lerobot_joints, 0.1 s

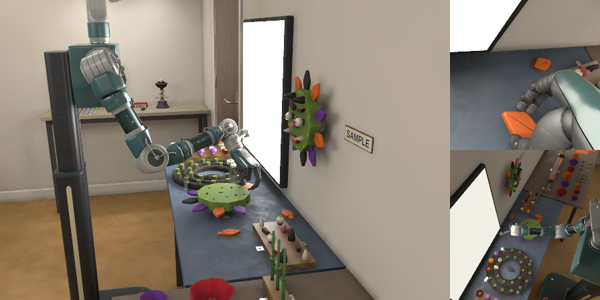R joints 23 12 -28 88 -16 -95 72, 567 -164 60, -2 -2 -100, 63 -78 0, 31, tips 14 22 124, 24 66 125, 7 70 126, -10 43 55, -22 42 51. Torso joints 804. Base. Camera 217 -1596 626, 17 94 -28, 98 -18 -1
{"j1.pos": 23.0, "j2.pos": 11.7, "j3.pos": -27.6, "j4.pos": 87.8, "j5.pos": -15.9, "j6.pos": -94.6, "j7.pos": 71.9, "grip.pos": 32, "thumb_x.pos": 14.1, "thumb_y.pos": 22.0, "thumb_z.pos": 124.0, "index_x.pos": 23.8, "index_y.pos": 66.0, "index_z.pos": 124.9, "middle_x.pos": 7.0, "middle_y.pos": 69.5, "middle_z.pos": 125.6, "ring_x.pos": -9.8, "ring_y.pos": 43.3, "ring_z.pos": 55.4, "little_x.pos": -22.1, "little_y.pos": 41.8, "little_z.pos": 50.8, "t1.pos": 803.5, "forward.pos": 0.0, "left.pos": 0.0, "turn_left.pos": 0.0}

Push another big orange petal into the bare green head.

{"j1.pos": 22.7, "j2.pos": 11.9, "j3.pos": -27.4, "j4.pos": 88.3, "j5.pos": -15.6, "j6.pos": -95.1, "j7.pos": 71.6, "grip.pos": 16, "thumb_x.pos": 14.1, "thumb_y.pos": 34.0, "thumb_z.pos": 121.3, "index_x.pos": 23.3, "index_y.pos": 63.2, "index_z.pos": 124.2, "middle_x.pos": 6.7, "middle_y.pos": 61.2, "middle_z.pos": 122.7, "ring_x.pos": -9.9, "ring_y.pos": 43.5, "ring_z.pos": 55.3, "little_x.pos": -21.8, "little_y.pos": 41.9, "little_z.pos": 50.8, "t1.pos": 803.5, "forward.pos": 0.0, "left.pos": -0.1, "turn_left.pos": 0.0}
